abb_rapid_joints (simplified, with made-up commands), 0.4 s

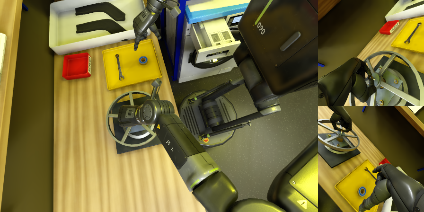R joints 73 75 -86 133 49 -58 53, 384 -249 188, 0 0 -100, 97 26 0, 72, tips 15 -12 123, 15 105 124, 6 43 75, -10 40 66, -22 39 60. L joints 88 30 -111 100 41 -48 73, 515 50 130, 7 -3 -100, -92 38 -7, 1, tips 18 -35 106, 18 -57 108, 6 -45 63, -10 -42 56, -22 -42 51. Torso joints 369. Base. Camera 412 222 710, -2 -31 -95, -97 23 -6
T_ROB_R: MoveAbsJ [73.2,75.0,-86.3,132.7,49.0,-58.4,53.3], v10, fine, tool0;
T_ROB_R: g_MoveTo 71.5;
T_ROB_R: Set_thumb [15.1,-12.3,123.0];
T_ROB_R: Set_index [15.1,105.2,123.8];
T_ROB_R: Set_middle [6.0,43.3,74.7];
T_ROB_R: Set_ring [-9.9,39.8,66.3];
T_ROB_R: Set_little [-21.6,39.4,59.6];
T_ROB_L: MoveAbsJ [87.6,29.9,-110.9,100.2,40.6,-48.0,73.4], v10, fine, tool0;
T_ROB_L: g_MoveTo 1.3;
T_ROB_L: Set_thumb [17.5,-34.7,105.6];
T_ROB_L: Set_index [18.4,-57.1,107.9];
T_ROB_L: Set_middle [6.4,-45.0,62.9];
T_ROB_L: Set_ring [-10.2,-42.4,56.0];
T_ROB_L: Set_little [-22.1,-41.6,50.7];
Set_torso [369.3];
Set_base [0.0,0.0,0.0];

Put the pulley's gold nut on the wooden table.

T_ROB_R: Set_thumb [14.9,-12.0,123.1];
T_ROB_R: Set_index [15.9,105.7,124.2];
T_ROB_R: Set_middle [6.1,43.9,75.2];
T_ROB_R: Set_ring [-10.0,39.9,66.1];
T_ROB_R: Set_little [-21.5,38.9,60.2];
T_ROB_L: MoveAbsJ [87.9,29.9,-110.8,100.3,41.1,-48.1,73.2], v10, fine, tool0;
T_ROB_L: g_MoveTo 0.0;
T_ROB_L: Set_thumb [18.5,-43.6,101.7];
T_ROB_L: Set_index [20.6,-48.2,102.2];
T_ROB_L: Set_middle [6.4,-44.3,62.6];
T_ROB_L: Set_ring [-10.3,-42.6,55.9];
T_ROB_L: Set_little [-21.8,-41.6,50.6];
